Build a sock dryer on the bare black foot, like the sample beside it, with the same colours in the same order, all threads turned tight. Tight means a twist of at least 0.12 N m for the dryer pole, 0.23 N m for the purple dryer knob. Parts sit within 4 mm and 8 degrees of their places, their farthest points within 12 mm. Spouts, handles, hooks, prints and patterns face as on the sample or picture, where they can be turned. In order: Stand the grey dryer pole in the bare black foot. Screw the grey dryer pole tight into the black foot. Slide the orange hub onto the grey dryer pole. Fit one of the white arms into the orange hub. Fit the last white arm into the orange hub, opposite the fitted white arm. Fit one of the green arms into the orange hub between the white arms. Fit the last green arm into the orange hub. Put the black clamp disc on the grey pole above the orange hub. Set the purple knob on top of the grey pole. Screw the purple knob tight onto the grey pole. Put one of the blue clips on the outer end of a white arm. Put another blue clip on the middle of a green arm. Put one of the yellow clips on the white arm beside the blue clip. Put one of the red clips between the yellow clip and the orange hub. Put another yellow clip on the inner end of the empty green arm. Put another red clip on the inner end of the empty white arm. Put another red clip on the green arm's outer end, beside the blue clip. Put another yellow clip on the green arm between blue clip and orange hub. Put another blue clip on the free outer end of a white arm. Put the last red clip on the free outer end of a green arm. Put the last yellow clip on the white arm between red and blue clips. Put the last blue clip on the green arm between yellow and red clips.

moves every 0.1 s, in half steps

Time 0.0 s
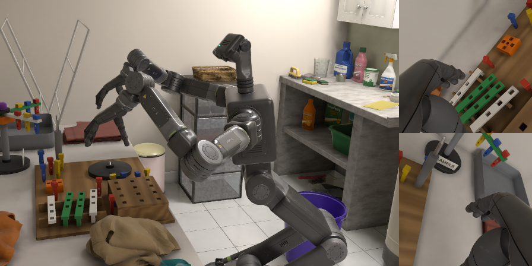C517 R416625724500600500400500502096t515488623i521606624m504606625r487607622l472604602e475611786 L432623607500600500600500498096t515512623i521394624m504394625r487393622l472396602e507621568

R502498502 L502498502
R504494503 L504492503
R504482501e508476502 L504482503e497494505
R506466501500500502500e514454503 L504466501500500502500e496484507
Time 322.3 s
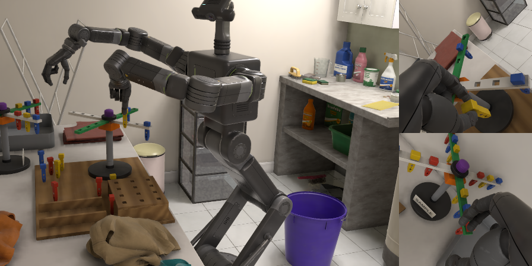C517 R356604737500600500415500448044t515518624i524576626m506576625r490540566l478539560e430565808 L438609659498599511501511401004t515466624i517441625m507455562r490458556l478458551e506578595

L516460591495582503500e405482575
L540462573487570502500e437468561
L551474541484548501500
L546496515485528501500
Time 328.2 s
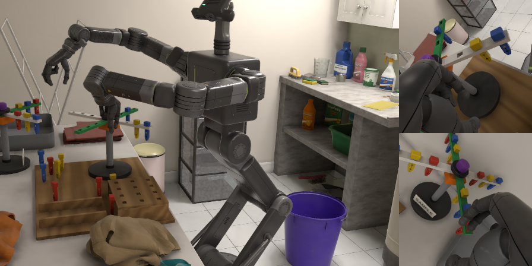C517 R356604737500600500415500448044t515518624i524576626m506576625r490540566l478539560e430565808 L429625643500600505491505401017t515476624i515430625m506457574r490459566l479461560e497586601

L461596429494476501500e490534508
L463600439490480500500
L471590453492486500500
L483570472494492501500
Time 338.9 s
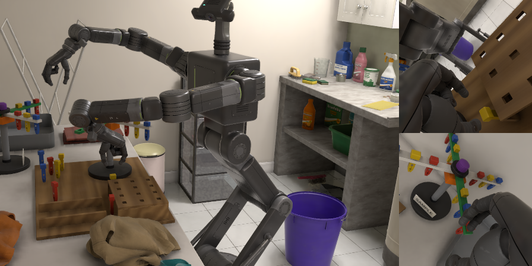C517 R356604738500600500415500448044t515518624i524576626m506576625r490540566l478539560e430566808 L432651633492597524406501465022t515478624i515428625m507457574r490460566l479461560e486593614

hold
hold
L504514503500498502500
L502530509502496502500
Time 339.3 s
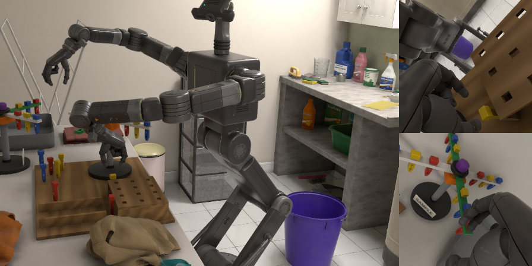C517 R356604738500600500415500448044t515518624i524576626m506576625r490540566l478539560e430566808 L431653634491597524406500465022t515478624i515428625m507457574r490460566l479461560e486594614

L502544511
L500548512500496500500
L498544512
L498536510
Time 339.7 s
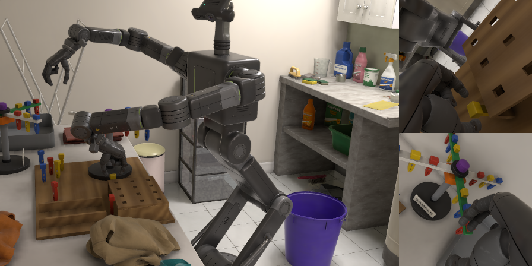C517 R356604738500600500415500448044t515518624i524576626m506576625r490540566l478539560e430566808 L431663636490597524407500463022t515478624i515428625m507457574r490460566l479461560e485600616

L501518504
L504506501
hold
hold
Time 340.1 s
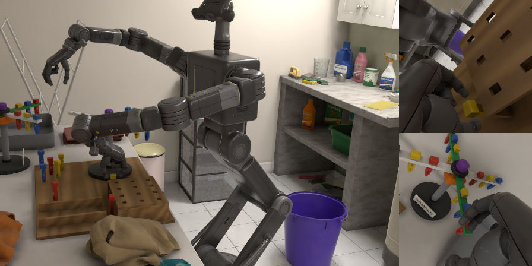C517 R356604738500600500415500448044t515518624i524576626m506576625r490540566l478539560e430566808 L431664637490597524407500463022t515478624i515428625m507457574r490460566l479461560e485601617

hold
Lt500495500i500504500
hold
Lt500495500i500504500
Lt500496500i500504500
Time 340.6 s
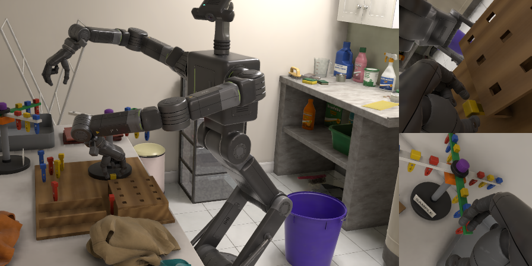C517 R356604738500600500415500448044t515518624i524576626m506576625r490540566l478539560e430566808 L431664637490597524407500463014t515473624i515432625m507457574r490460566l479461560e485601617

Lt500496500i500504500
Lt499496500i500504500
Lt499496500i500504500
Lt499496500i500504500
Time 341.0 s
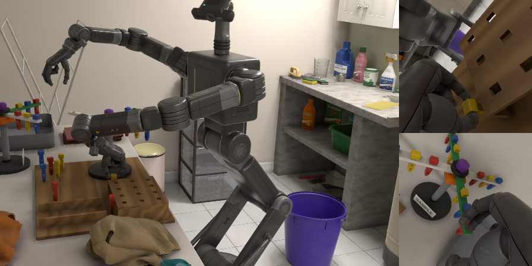C517 R356604738500600500415500448044t515518624i524576626m506576625r490540566l478539560e430566808 L431664637490597524407500463009t515469625i515435625m507457574r490460566l479461560e485601617

Lt501497499
Lt502490497i502509497m500500498r500499498l500499498
Lt502484495i503515495m500500497r500500497l501500497
Lt501484494i502516494m500500497r500500497l501500497
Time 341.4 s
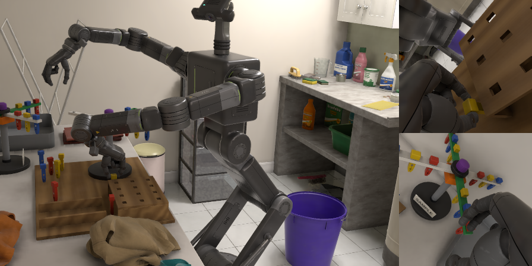C517 R356604738500600500415500448044t515518624i524576626m506576625r490540566l478539560e430566808 L431664637490597524407500463006t515468624i516437625m507457572r490460564l479461557e485601617

L502484500t501483495i502516495m500500497r500500497l501500497
L502462500m500500497r500500497
L502430502500496500500m500500497r500500497l500500498e503462486
L500404510500490498500m500500497r500500497l500500498e503448484
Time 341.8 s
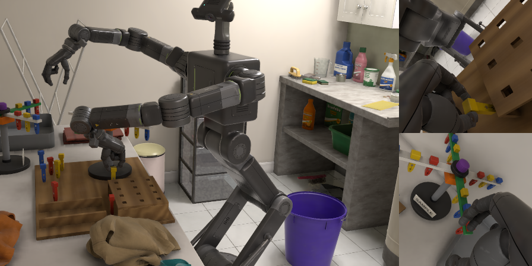C517 R356604738500600500415500448044t515518624i524576626m506576625r490540566l478539560e430565808 L430658637490597524408500462006t515467624i515437625m507457568r490460561l479461555e485597616

L494384519500480498500e503442486
L489374533499470496500m500500497r500499497l500499498e501444494
L486370540499462494500e496444501
L483370545500456492500e494444507
